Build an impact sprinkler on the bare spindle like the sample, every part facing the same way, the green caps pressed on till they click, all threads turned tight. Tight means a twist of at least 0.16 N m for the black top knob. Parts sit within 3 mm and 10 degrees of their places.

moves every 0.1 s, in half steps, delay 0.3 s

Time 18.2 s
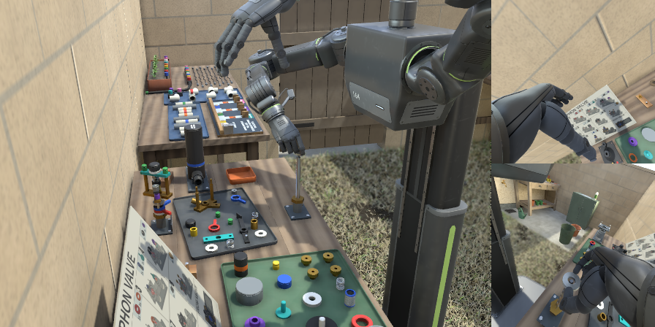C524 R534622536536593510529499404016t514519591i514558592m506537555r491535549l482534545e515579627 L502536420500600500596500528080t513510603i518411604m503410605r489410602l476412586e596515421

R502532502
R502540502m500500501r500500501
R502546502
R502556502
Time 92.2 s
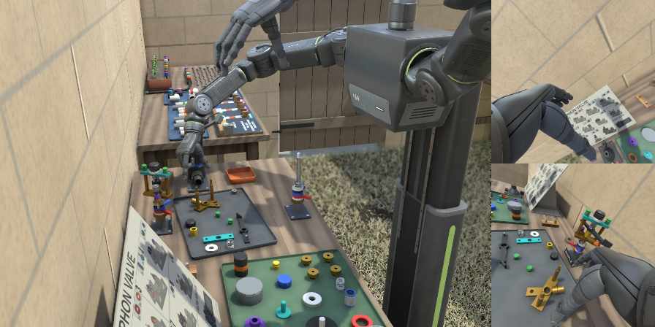C524 R460641553524596482439500421060t513490603i512589604m506536562r492533556l482533550e514574628 L502536420500600500596500528080t513510603i518411604m503410605r489410602l476412586e596516421

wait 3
R514508488498500502500
R524522476
R527548472
R522570477498502502500
R515584486
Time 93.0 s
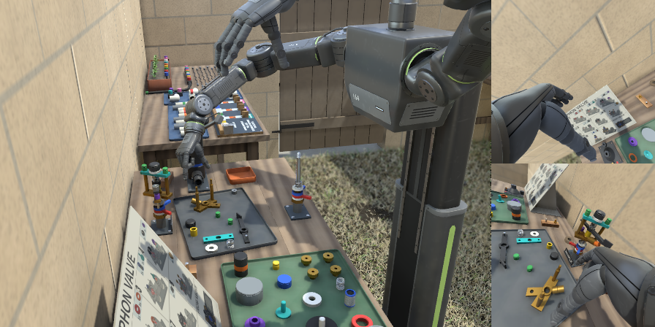C524 R460641553523596482439500421060t513490603i512589604m506536562r492533556l482533550e514574628 L502536420500600500596500528080t513510603i518411604m503410605r489410602l476412586e596516422

R507586493
R504578499
R504568501
R504554501e502532478
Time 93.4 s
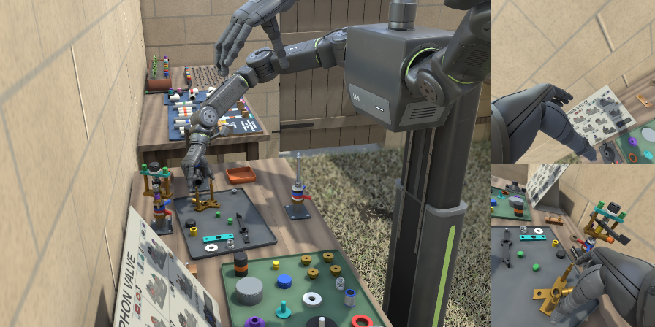C524 R463651549522596481439498421060t513490603i512589604m506536562r492533556l482533550e514579625 L502536420500600500596500528080t513510603i518411604m503410605r489410602l476412586e596516422

R504542501500500502500e499524482
hold
R502512502
hold
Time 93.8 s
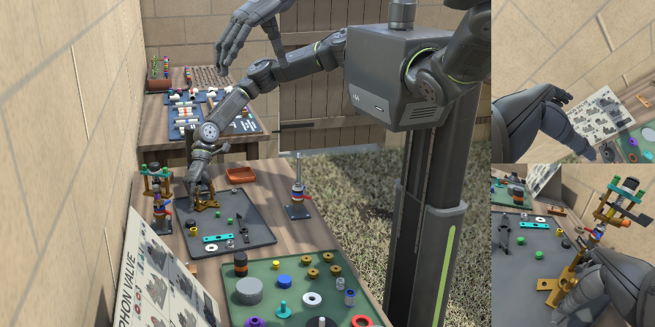C524 R464663548522595480439498421060t513490603i512589604m506536562r492533556l482533550e514587621 L502536420500600500596500528080t513510603i518411604m503410605r489410602l476412586e596516422

R504504501
hold
hold
Rm499500501r500501500
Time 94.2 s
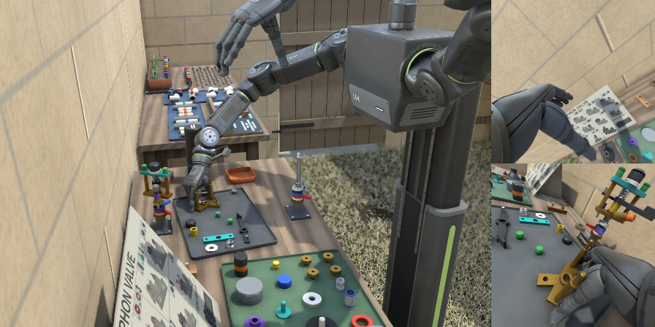C524 R463666549521596480439497421061t513490603i512589604m506536562r492533556l482533550e514588620 L502536420500600500596500528080t513510603i518411604m503410605r489410602l476412586e596516422

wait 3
Rt499503501i500494502
Rt499509501i500490502
Rt499512501m501500500
Ri500494500
Rt500505502i500494502
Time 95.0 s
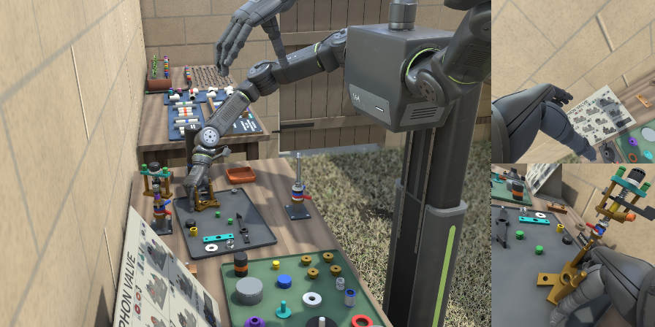C524 R463666549521596480439497421060t513490603i512588604m505536562r492534555l482533550e514588620 L502536420500600500596500528080t513510603i518411604m503410605r489410602l476412586e596516422

Rt500513503i500488502m500500498r500500498l501500498
Rt500520504i501481502m500500497
Ri501482501r500500498
Rt500521503m500500497r500500498l500500498
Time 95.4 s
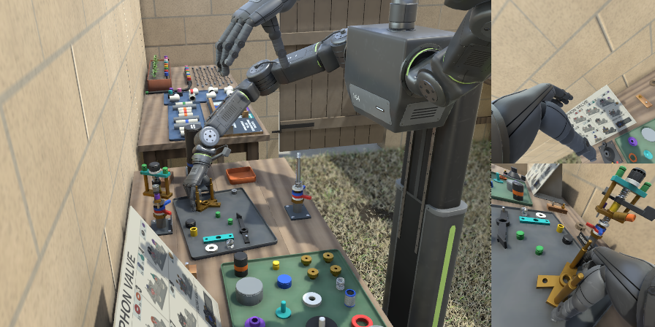C524 R463666549522596481439498421054t513492604i512581605m505536562r492534555l482533550e514588620 L503536420500600500596500528080t513510603i518411604m503410605r489410602l476412586e596516422

Rt500520503r500500498
Rm500500497r500500498l500500498
hold
Rm500500497r500500498l501501498
R504504499
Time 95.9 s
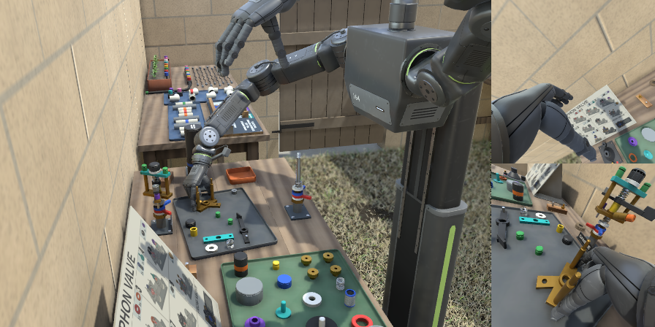C524 R463666549522596481439498421052t513493604i513579606m505536558r492534552l482533546e514588620 L502536420500600500596500528080t513510603i518411604m503410605r489410602l476412586e596516422

R504500499
R504496499m500501498r500500498l500500499
R504490499
R504484499
R502478500
R502472502i501482501r500501499l500501499
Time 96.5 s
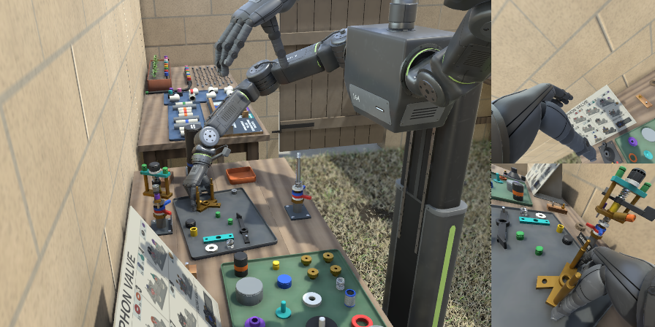C524 R463665549522596481439498421052t513493604i512579606m505537554r492534550l483534544e514588620 L502536420500600500596500528080t513510603i518411604m503410605r489410602l476412586e596516422

R502468502
R502468502
hold
Rr499501499
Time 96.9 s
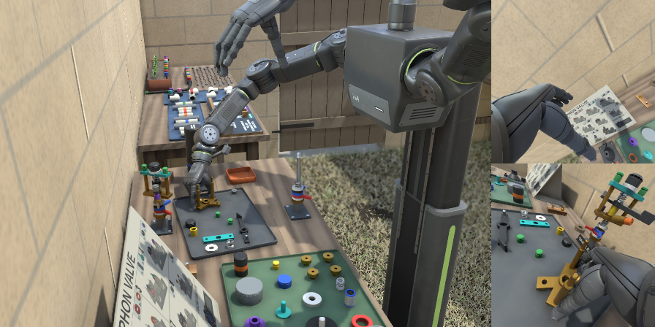C524 R464663548522596481439498421052t512494605i512579606m505537553r492534548l482534543e514586622 L502536420500600500596500528080t513510603i518411604m503410605r489410602l476412586e596516422

R502494500
hold
hold
hold
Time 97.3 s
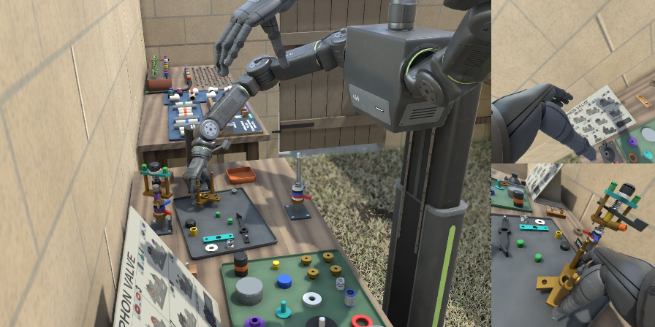C524 R464660549522596480439498421052t512494605i513579606m505537553r492535548l482535543e514584623 L502536420500600500596500528080t513510603i518411604m503410605r489410602l476412586e596516422

hold
hold
R502496498
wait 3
R504478501502502498500
R506458499503506496500
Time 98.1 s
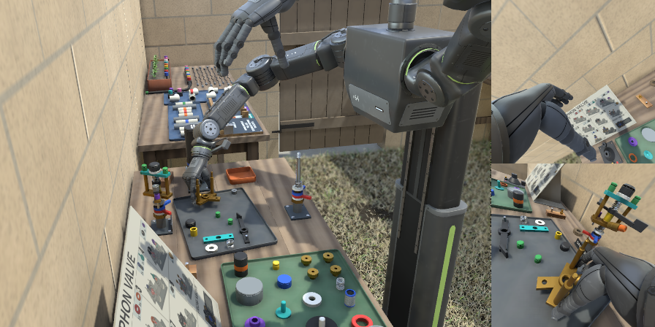C524 R464659548522596480439498421052t512494605i513579606m505537553r491536547l482535543e514584623 L502536420500600500596500528080t513510603i518411604m503410605r489410602l476412586e596516422

R513432498503514496500
R517414497502526498500e497430528
R525394496500536500500e504416537
R530378493500544500500
R534370492498548500500t502519503
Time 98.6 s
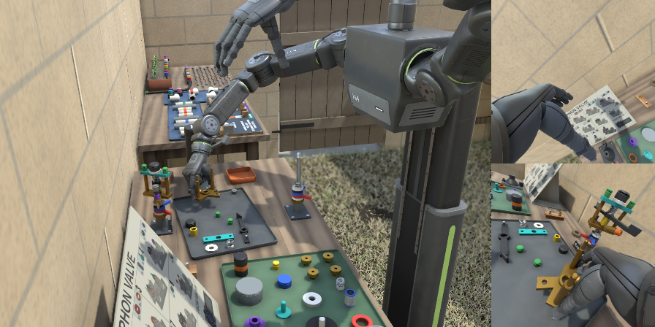C524 R464654548522596481436499423052t512494605i513579606m505537553r491536547l482535543e513580625 L502536420500600500596500528080t513510603i518411604m503410605r489410602l476412586e596516422

R534368492498550500500
R532376493498548500500
R528384493498544500500
R523400494500538500500
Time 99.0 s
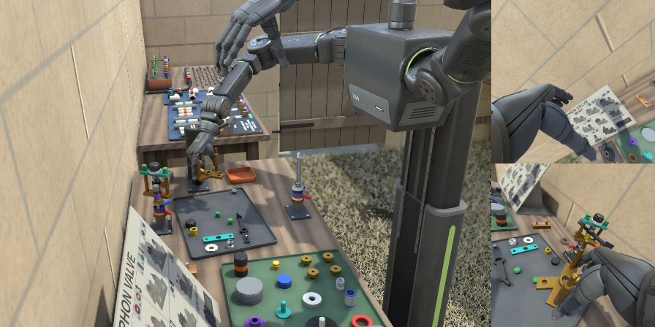C524 R468636547518596477421500438052t512494605i513579606m505537553r491536547l482535543e515567631 L502536420500600500596500528080t513510603i518411604m503410605r489410602l476412586e596516421

R521414495500532500500e501472504
R519430497500526498500e498474500
R515444496500520498500e497476495
R511464498
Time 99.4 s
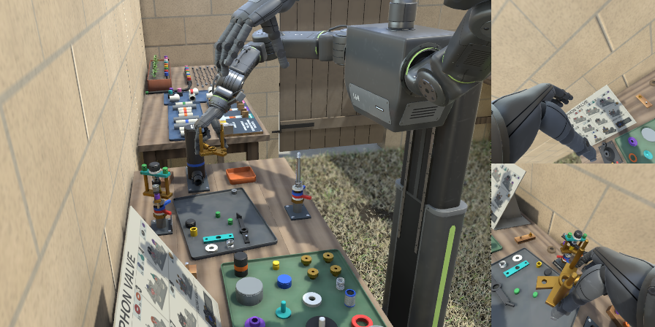C524 R472618546511596473408499460052t513494605i513579606m505537553r491536547l482535543e518562636 L502536420500600500596500528080t513510603i518411604m503410605r489410602l476412586e596516421

R506482499500506500500
hold
hold
hold
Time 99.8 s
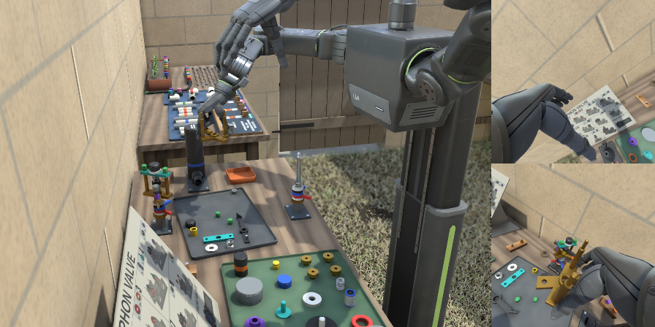C524 R474608545508596472404500472052t513494605i513579606m505537553r491536547l482535543e518558636 L502536420500600500596500528080t513510603i518411604m503410605r489410602l476412586e596516422

B499500500
B493503500
B481507501
B467512501
B455516501
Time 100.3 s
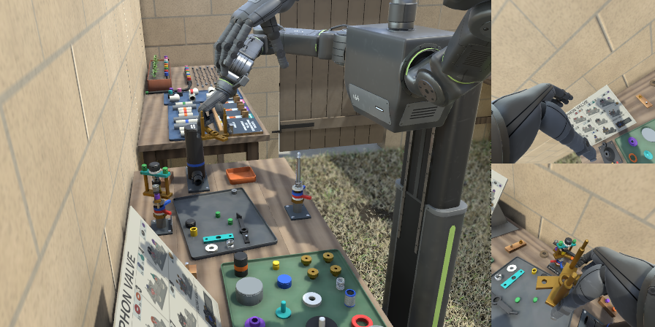C524 R475608545508596472404500473052t513494605i513579606m505537553r491536547l482535543e519558636 L502536420500600500596500528080t513510603i518411604m503410605r489410602l476412586e597516421

B447520501
Rt500519503 B443521501
R500498498 B443521501
B448519501
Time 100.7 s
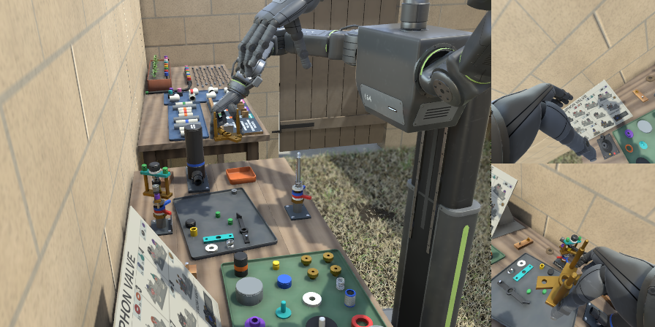C524 R487608544508596472404500472052t513494605i513580606m505537553r491536547l482535543e532558635 L514536420501600500596499529080t513510603i518411604m503410605r489410602l476412586e611516421

B456517501
B466512501
Rt500510499i501491497 B479508501
R497504504t499491497i499512498m500499506r500498506l501498505
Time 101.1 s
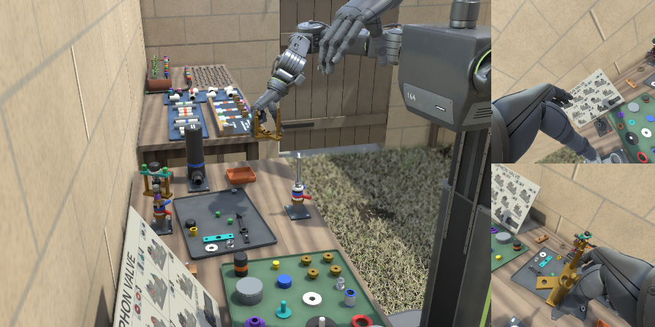C524 R514607542508596472404499472049t513496605i513578606m505537553r491536547l482535543e556558633 L543536417500600500596500529080t513510603i518411604m503410605r489410602l476412586e635516419

R493504503i499516499 B502499500
Rl500499505
Rm500500505l500500502
Rr500500502l500500501
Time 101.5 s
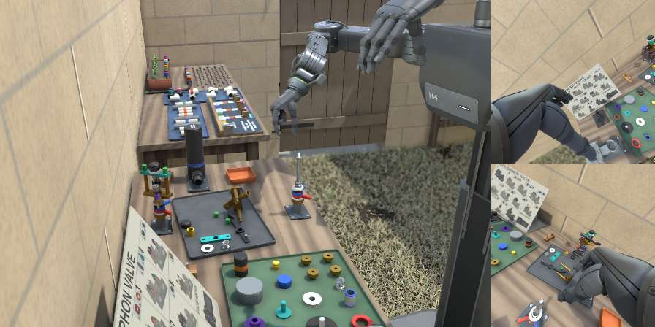C524 R525607541507596472404499472022t513514607i514561606m505537554r491535548l482534544e566558632 L554536416500600500596500529080t513510603i518411604m503410605r489410602l476412586e646516418

Rl500500502
Rr500500502
hold
hold
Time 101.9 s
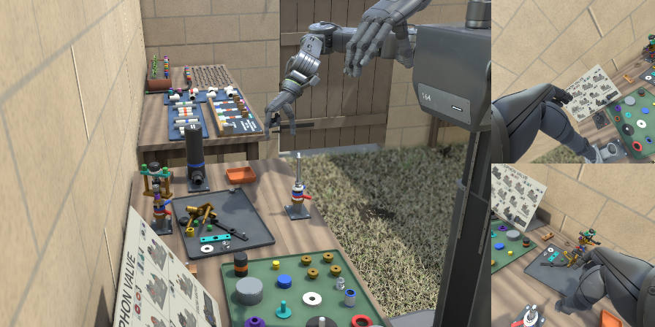C524 R522608541508596472404500472041t512503605i513576606m505536562r491534553l482533548e565558632 L550536417501600500596499529080t513510603i518411604m503410605r489410602l476412586e645516419

hold
hold
hold
hold
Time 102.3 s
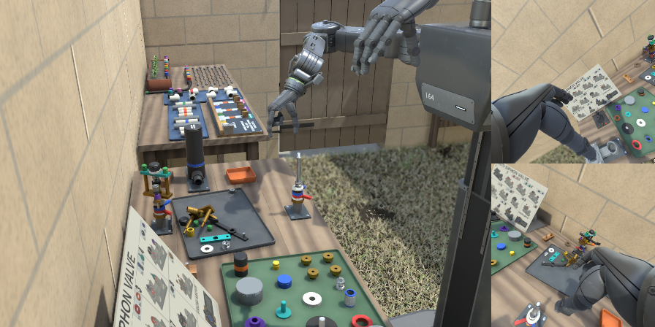C524 R523607541508596472404500472042t512502605i513576606m505536562r491534555l482533550e565558632 L551536416500600500596500529080t513510603i518411604m503410605r489410602l476412586e645516419

hold
hold
hold
R487500502512506502500t500502500i500499500
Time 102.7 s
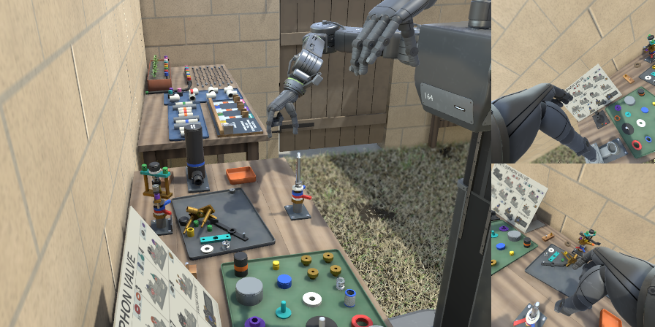C524 R523607541508596472404500472042t512502605i513576606m505536562r491534555l482533550e566558632 L552536417500600500596500529080t513510603i518411604m503410605r489410602l476412586e645516419

R473498503523514506500t500508500i500493500
R454498506537522508500t500511500i500489500
R442498506545526510500t500511500i500490500
R438498506547528508500t500509500i500489500e450460412
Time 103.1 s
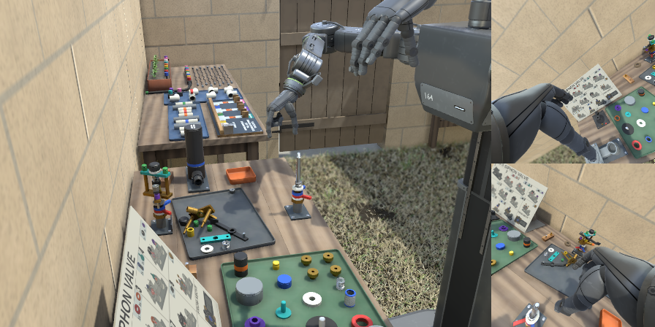C524 R522607541508596473404500473041t512502605i513576606m505536562r491534555l482533550e565558632 L551536416500600500596500529080t513510603i518411604m503410605r489410602l476412586e645516419

R440498506547526508500t500508500i500495500e455446407
R448498505541524507500t500499500i500497500e464440413
R456496507536520504500t501503499i501493498m500500499e473446420
R473496505t500501500i500497500m500501500e483466444
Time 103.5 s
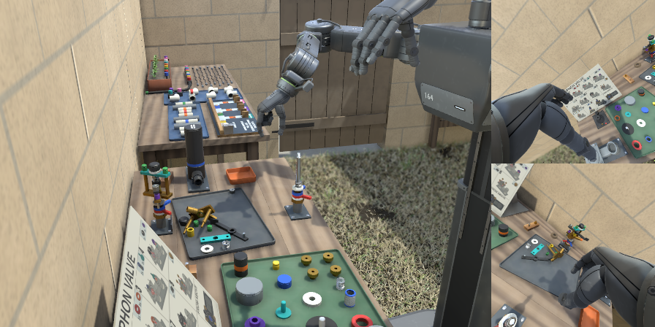C524 R514608543502600494401501485023t512514605i513564606m505536562r491534555l482533550e558555622 L551536416500600500596500529080t513510603i518411604m503410605r489410602l476412586e645516419

R487496504512508502500t500504499i500496499e491480468
R495498503t501510498i501492498m500500499r500500498l500500498
Rt500501500i500499500m500500501r501500500l501500500
Rt500505499i500495499m500500499r500500499l501500500
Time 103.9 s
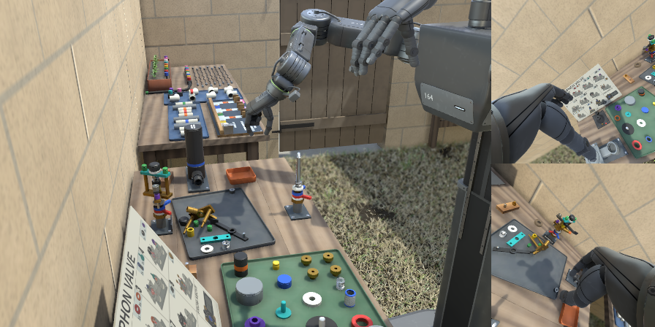C524 R506608544500599514400501497016t513518604i513557605m505536562r491534555l482533550e553546609 L551536416500600500596500529080t513510603i518411604m503410605r489410602l476412586e645516418

Rt500496501i499506501m500500501r500500501l500500501
hold
Rt500497501 B500501500
B505506500
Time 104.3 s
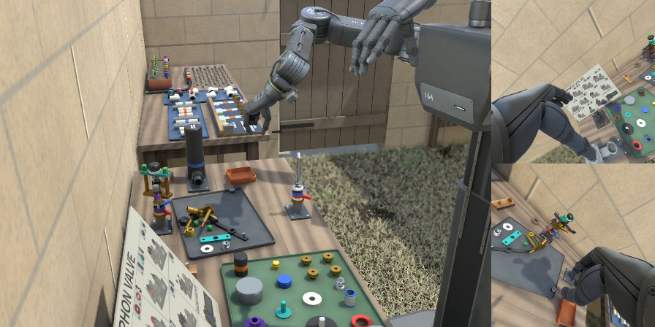C524 R505607544500599516400500499009t513523603i513553604m505537562r492534555l482533550e553545608 L551536416500600500596500529080t513510603i518411604m503410605r489410602l476412586e645516418

B514516500
B523528500
B531538500
B536544501
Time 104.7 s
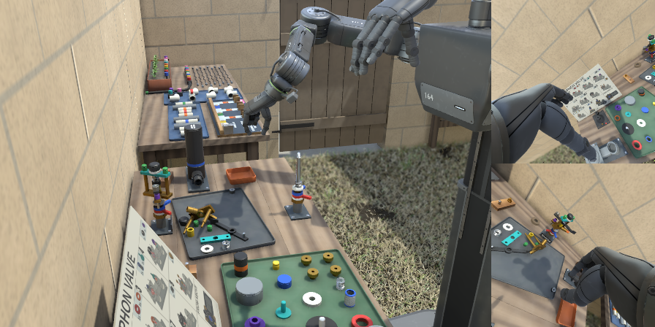C524 R505607543500599516400500499015t513520604i513558605m505537563r492534555l482533550e551545604 L551535416500600500596500529080t513510603i518411604m503410605r489410602l476412586e644516415

B538546501
B537545500
B533540500
B527532500
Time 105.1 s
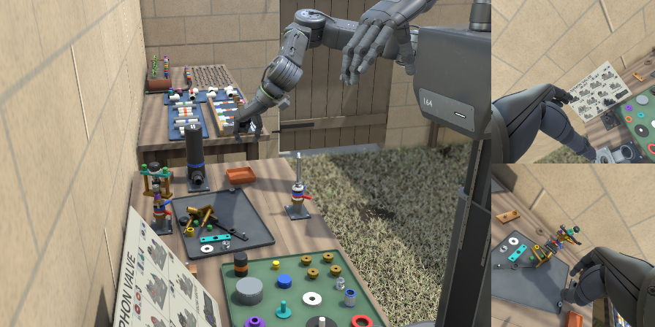C524 R497608526500599516400500498015t513520604i513559605m505537563r492534555l482533550e545545589 L544536398500600500596500529080t513510603i518411604m503410605r489410602l476412586e637516400

B518522500
B509511500
hold
hold
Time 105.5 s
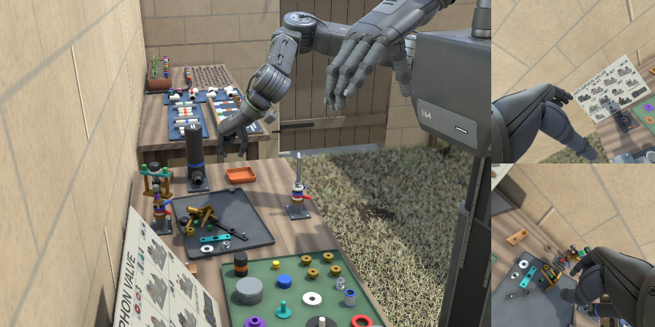C524 R489608504500599516400500498015t513520604i513559605m505537563r492534555l482533550e537545569 L535537376500600501596500529080t513510603i518411604m503410605r489410602l476412586e630516379

hold
hold
hold
hold
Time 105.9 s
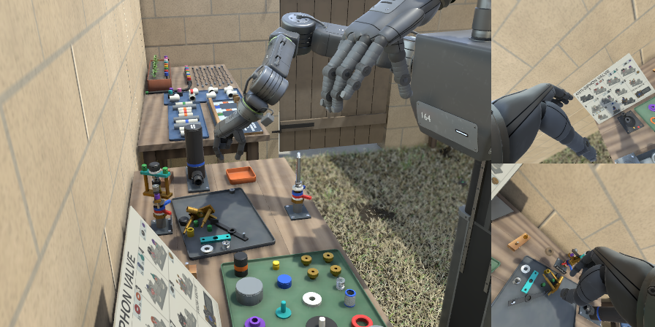C524 R488607502500599516400500498015t513520604i513559605m505537563r492534555l482533550e536545566 L534536374500600500596500529080t513510603i518411604m503410605r489410602l476412586e628516376

hold
hold
hold
hold
